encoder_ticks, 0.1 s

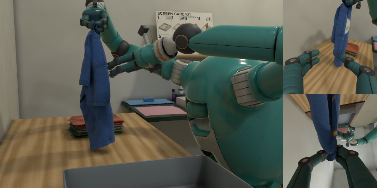R joints 125 73 -48 93 132 -63 -110, 511 -38 430, 15 89 -42, -99 17 0, 0, tips 0 -9 145, 12 6 147, -12 6 147. L joints 108 111 -57 133 -50 26 -105, 467 138 298, 49 -79 -35, -85 -53 0, 52, tips 0 35 145, 12 -35 146, -12 -35 146. Torso joints 351. Base. Camera 686 1007 357, -30 -94 -14, -95 30 0
3470,2875,1499,3105,3553,1332,796,0,0,-9,145,12,6,147,-12,6,147,3280,3312,1396,3561,1482,2341,850,52,0,35,145,12,-35,146,-12,-35,146,351,0,0,2048

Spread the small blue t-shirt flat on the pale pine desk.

3470,2875,1499,3105,3554,1332,795,0,0,25,123,12,-22,131,-12,-20,132,3293,3266,1442,3607,1188,2357,1197,31,0,26,144,12,-26,145,-12,-26,145,351,0,0,2048
